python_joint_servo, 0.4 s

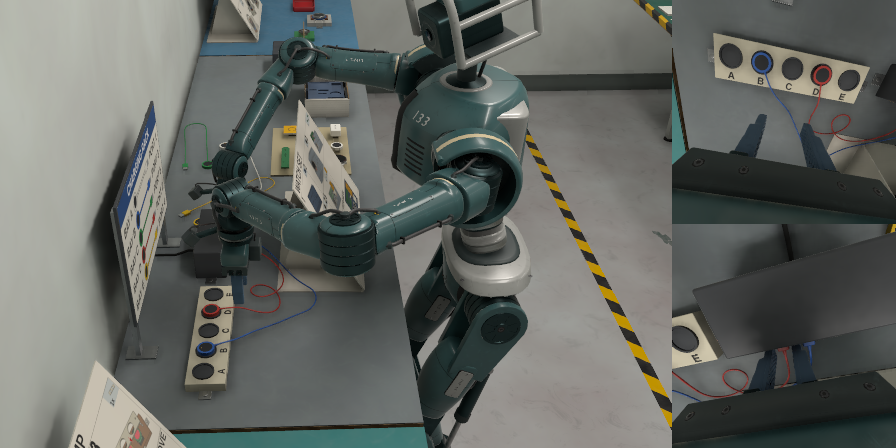R joints 98 11 -125 78 107 -59 60, 505 -55 898, 0 1 -100, -1 -100 -1, 22. L joints 96 44 -104 99 93 -80 51, 477 205 981, 0 0 -100, -4 -100 0, 48. Torso joints 445. Base. Camera 348 1436 1951, -4 -83 -56, -100 4 0
right.servo_j([1.710, 0.197, -2.180, 1.359, 1.867, -1.035, 1.048])
right.gripper.move(0.022)
left.servo_j([1.676, 0.774, -1.810, 1.720, 1.623, -1.391, 0.890])
left.gripper.move(0.048)
torso.move(0.445)
base.move(0.000, 0.000, 0.000)

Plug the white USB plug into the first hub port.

right.servo_j([1.746, 0.213, -2.164, 1.396, 1.876, -1.060, 1.061])
right.gripper.move(0.024)
left.servo_j([1.673, 0.794, -1.805, 1.716, 1.620, -1.395, 0.757])
